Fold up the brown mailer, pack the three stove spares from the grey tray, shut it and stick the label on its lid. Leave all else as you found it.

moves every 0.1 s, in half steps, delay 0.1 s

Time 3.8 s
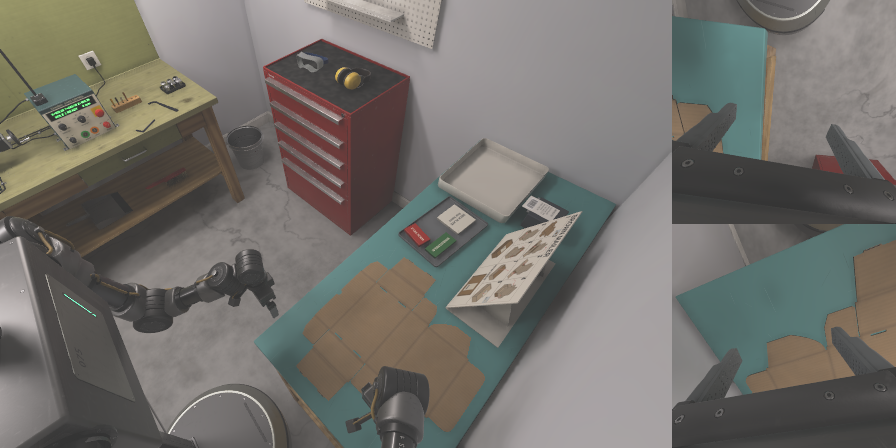C551 R521746285500600500437500577110e512652231 L434755368500600500437500577110e363724347

hold
L500498502
L510494506503502497500
L524484515510508492500
L541472528518512488500
L559458536525518482500
L575446543530524477500e527484545
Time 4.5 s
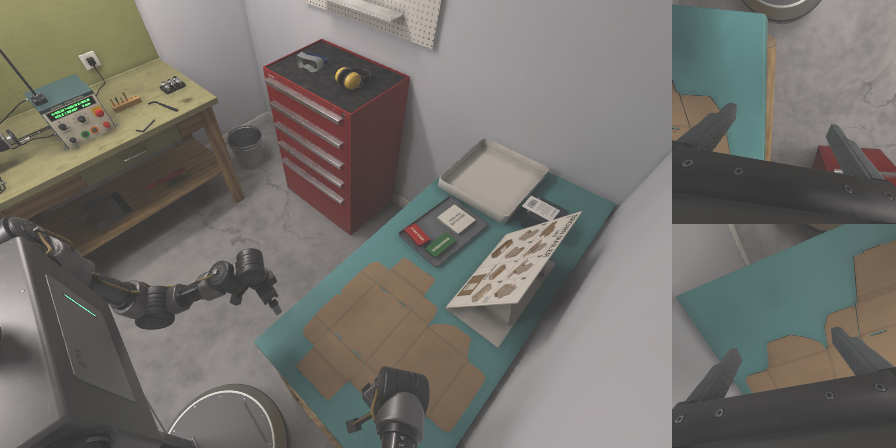C551 R521746285500600500437500577110e512652231 L439751371506599508441497581110e365723352

L588430544537530471500e530480553
L602412543542536466500e535472564
L610396535545542463500e538464576
L614384526547548463500e539454583
L613378511549554464500e541446589
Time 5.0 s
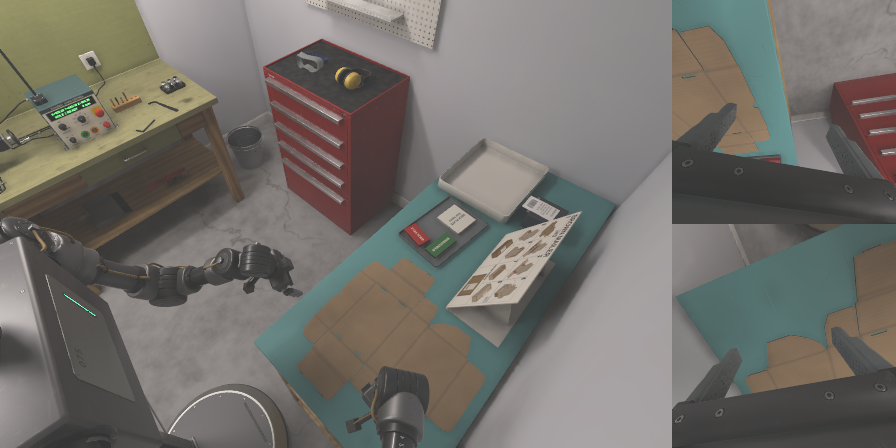C551 R521746285500600500437500577110e512652231 L463731381537587534464480591110e374715369

L605376495550560466500e541436593
L593380477551566470500e538426596
L576392464550570476500e532414597
L556412459548572487500e530404598
L539434454544572494500e529392592
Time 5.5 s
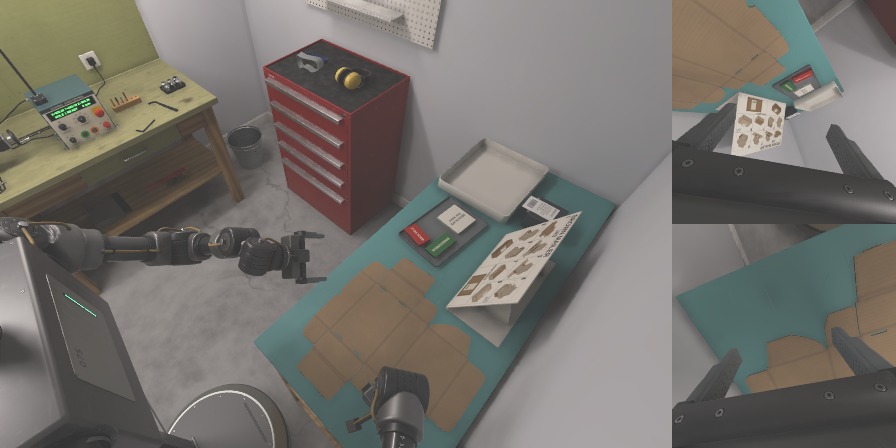C551 R521746285500600500437500577110e512652231 L486703377574557535503445584110e384696393

L524454454533568503500e527386584
L516468451520562508500e525380574
L506476452509558514500e525372564
L493486459502552520500e521366555
L476492475500544527500e514364546
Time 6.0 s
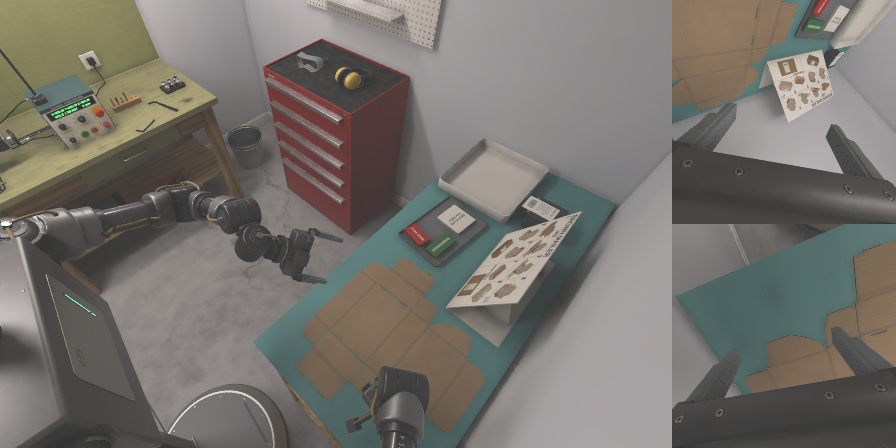C551 R521746285500600500437500577110e512652231 L491693366583556503544431557110e390666410

L460496497497534533500e506366538
L446498516499526539500e497364533
L436496533498518544500e492366526
Re500502500 L427492547498512546500e486370520
L421486557498504546500e478378513
